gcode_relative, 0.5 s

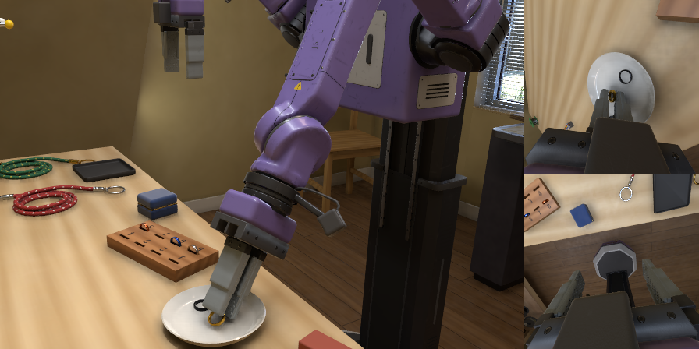R 488 -40 240, 0 0 -100, 0 -100 0, 94. L 627 386 26, 55 17 -81, -78 -24 -58, 13. Camera 863 851 353, -50 -81 -31, -85 52 2

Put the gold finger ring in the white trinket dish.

T2 G91 G1 X-44.6 Y-12.6 Z79.4 A0.0 B0.0 C0.0 S49.8
